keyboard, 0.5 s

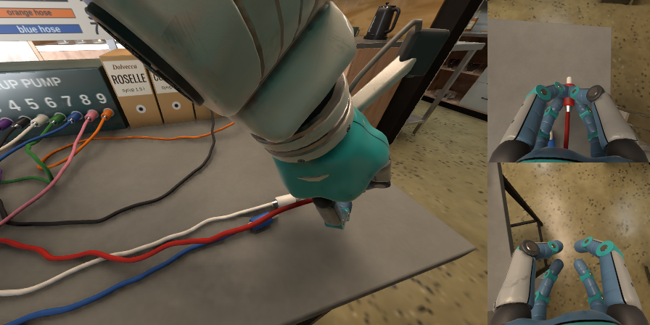R 469 -9 283, -3 80 59, 74 42 -53, 25, tips 0 -19 123, 19 0 123, 0 19 123, -19 0 123. L 118 153 140, 60 76 24, 76 -45 -47, 8, tips 0 5 122, 5 0 121, 0 -16 122, -17 0 122. Base. Head 3 39. Camera 227, 0 63 78, 100 0 0

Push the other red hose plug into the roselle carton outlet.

L> a58 r43 w66 i4 q17 l1 x8
